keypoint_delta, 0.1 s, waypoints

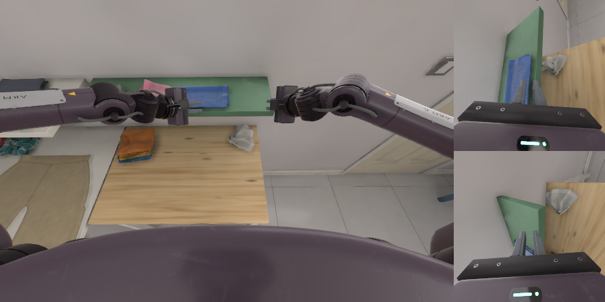R 157 431 465, -26 66 71, -1 73 -68, 14. L -107 427 452, 54 58 61, 0 73 -68, 14. Base. Head 0 58. Camera 836, -1 85 53, 100 1 0

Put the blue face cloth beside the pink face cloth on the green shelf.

R494499500501500499501500499 L494500500502500499502500499 B500496500 E499500
